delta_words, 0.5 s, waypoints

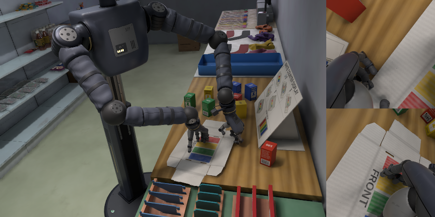R 55 799 1035, -12 98 -13, 49 17 85, 96, tips 15 -7 124, 21 101 125, 3 107 123, -12 102 122, -28 101 104. L 220 806 1066, -28 92 26, -68 -38 63, 32, tips 16 -16 107, 15 -82 108, 6 -43 75, -10 -40 66, -21 -39 59. Base. Camera 825, -6 49 87, 99 12 0

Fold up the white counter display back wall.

R left 6 down 19 near 8 tipnear 3 cw 1 tipleft 3 close 1t500500500i500501500m494500504r500500500l500500500 L left 17 up 23 away 8 tipaway 1 tipleft 1 close 9t500500500i503517495m500500500r500500500l500500501 B500500501
